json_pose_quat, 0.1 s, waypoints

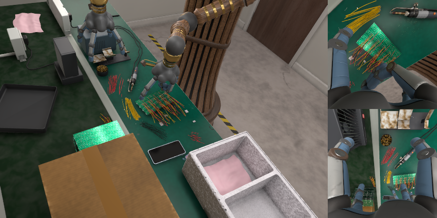R 557 -478 232, 0 0 -100, 0 100 0, 195, tips 0 -110 179, 109 0 179, 0 109 179, -109 0 179. L 607 -152 111, -9 -13 -99, -56 -82 16, 0, tips 0 -34 117, 112 0 178, 0 5 143, -112 0 178. Camera 1501 -29 962, -67 -6 -74, -25 96 14
{"right": {"position": [0.557, -0.478, 0.232], "rotation": [0.000, 0.000, -1.000, 0.000], "gripper": 0.195, "thumb": [0.000, -0.110, 0.179], "index": [0.109, 0.000, 0.179], "middle": [0.000, 0.109, 0.179], "ring": [-0.109, 0.000, 0.179]}, "left": {"position": [0.607, -0.152, 0.111], "rotation": [0.075, 0.953, -0.294, -0.022], "gripper": 0.000, "thumb": [0.000, -0.034, 0.117], "index": [0.112, 0.000, 0.178], "middle": [0.000, 0.005, 0.143], "ring": [-0.112, 0.000, 0.178]}}

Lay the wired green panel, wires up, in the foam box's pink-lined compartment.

{"left": {"position": [0.607, -0.151, 0.094], "rotation": [0.074, 0.954, -0.291, -0.022], "thumb": [0.000, -0.034, 0.120], "index": [0.113, 0.000, 0.178], "middle": [0.000, 0.013, 0.132], "ring": [-0.113, 0.000, 0.178]}}
